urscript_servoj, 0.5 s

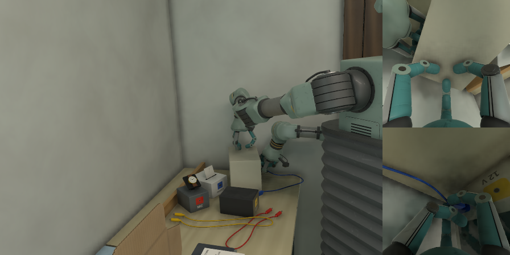R joints 49 -5 -58 60 47 -87 10, 619 74 32, 42 11 -90, 32 91 26, 19, tips 0 29 102, 10 5 131, -10 6 131. L joints 72 11 -58 43 96 -117 7, 660 172 150, 0 0 -100, -55 83 0, 29, tips 0 23 133, 19 -11 132, -19 -11 132. Torso joints 431. Base. Camera -652 858 625, 92 -31 -24, -34 -94 -8
servoj([0.8612, -0.0902, -1.0081, 1.0479, 0.8288, -1.5159, 0.1790]) # right
rq_move(222) # right
set_thumb([0.000, 0.029, 0.102]) # right
set_index([0.010, 0.005, 0.131]) # right
set_middle([-0.010, 0.006, 0.131]) # right
servoj([1.2634, 0.1996, -1.0134, 0.7431, 1.6821, -2.0375, 0.1304]) # left
rq_move(203) # left
set_thumb([0.000, 0.023, 0.133]) # left
set_index([0.019, -0.011, 0.132]) # left
set_middle([-0.019, -0.011, 0.132]) # left
set_torso([0.431])
set_base([0.000, 0.000, 0.0000])

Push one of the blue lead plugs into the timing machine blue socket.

servoj([0.8579, -0.0841, -1.0077, 1.0526, 0.8265, -1.4857, 0.1630]) # right
rq_move(255) # right
set_thumb([0.000, 0.028, 0.100]) # right
set_index([0.003, 0.002, 0.128]) # right
set_middle([-0.003, 0.001, 0.128]) # right
servoj([1.2571, 0.2009, -1.0148, 0.7504, 1.6792, -2.0335, 0.1335]) # left
rq_move(204) # left
set_thumb([0.000, 0.023, 0.132]) # left
set_index([0.020, -0.011, 0.132]) # left
set_middle([-0.020, -0.011, 0.133]) # left
set_base([0.000, 0.000, -0.0001])
